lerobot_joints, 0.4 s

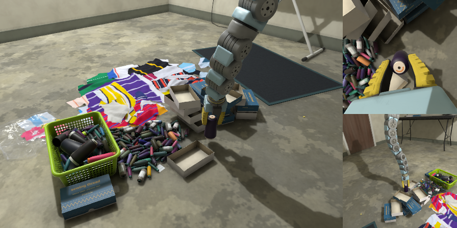R joints -22 -7 2 11 -21 -11 -53, 129 -94 109, 2 -26 -97, -100 -8 0, 39. Torso joints 21. Base. Camera 260 750 708, 4 -83 -56, -100 -4 0
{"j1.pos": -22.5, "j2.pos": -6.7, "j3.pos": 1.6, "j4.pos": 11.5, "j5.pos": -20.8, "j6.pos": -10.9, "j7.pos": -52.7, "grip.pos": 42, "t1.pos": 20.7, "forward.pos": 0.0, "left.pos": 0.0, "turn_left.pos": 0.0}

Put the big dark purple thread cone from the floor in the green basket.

{"j1.pos": -24.6, "j2.pos": -10.8, "j3.pos": 2.3, "j4.pos": 18.3, "j5.pos": -13.2, "j6.pos": -15.0, "j7.pos": -58.0, "grip.pos": 32, "t1.pos": 20.9, "forward.pos": -0.1, "left.pos": 0.2, "turn_left.pos": 0.0}
